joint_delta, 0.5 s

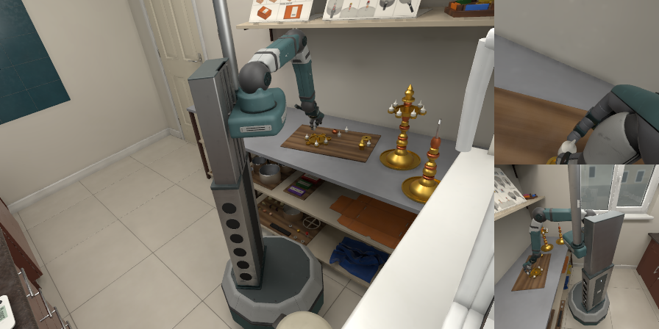R joints -66 76 91 -27 29, 271 553 68, -22 22 -95, 72 69 0, 7, tips 15 31 124, 16 60 125, 7 45 65. Torso joints 810. Base. Camera 244 -1036 865, -21 82 -53, 98 15 -15

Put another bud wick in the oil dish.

R497550463487498493t501505498i500496499m500500500 B500500500
